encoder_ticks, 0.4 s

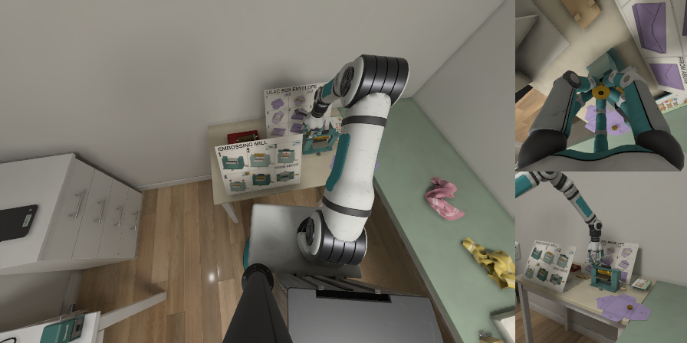R joints 6 46 92 0 42 72, 640 -61 150, 0 0 -100, 21 -98 0, 20, tips 0 -18 146, 18 -7 145, 11 14 146, -11 14 145, -18 -7 146. Torso joints 816. Base. Camera 5 190 921, 44 3 -90, 6 -100 0
2117,2576,3092,2050,2522,2863,20,0,-18,146,18,-7,145,11,14,146,-11,14,145,-18,-7,146,816,0,0,2048

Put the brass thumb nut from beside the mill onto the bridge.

2118,2577,3091,2050,2519,3419,5,0,-4,138,-3,-1,133,-2,-2,133,3,0,134,1,-4,135,816,0,0,2048
